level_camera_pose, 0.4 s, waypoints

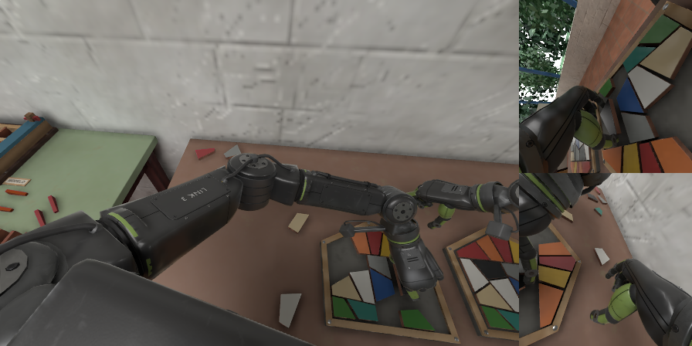R 422 524 270, 0 100 0, -67 0 74, 49, tips 15 3 125, 15 91 125, 6 44 74, -10 41 66, -21 39 59. L 352 562 119, 45 89 4, -9 0 100, 39, tips 15 -9 124, 15 -83 126, 7 -45 63, -10 -42 56, -22 -42 51. Base. Camera 605, 0 79 62, 100 0 0
R606631317500600500433500574049t500500500i500500500m500500500r500500500l500500500 L588640280545589504491500600039t500500500i500500500m500500500r500500500l500500500 B500500500

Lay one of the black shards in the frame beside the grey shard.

R605631317500600500433500574049t499500500 L588644279542590504491500600024t500485499i501515499
